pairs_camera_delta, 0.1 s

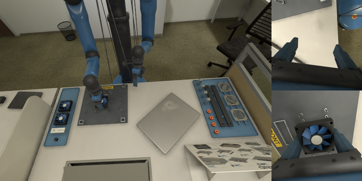R -230 76 895, 6 56 82, 4 82 -57, 79. L 16 -74 940, 1 69 73, 36 -68 64, 94. Base. Camera 1598, -6 -56 -83

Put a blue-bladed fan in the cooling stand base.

R: position x=-1 y=+2 z=+4 grip=-10 | L: position x=+0 y=+0 z=+0 | base forward=+0 left=+0 turn_left=+0.0
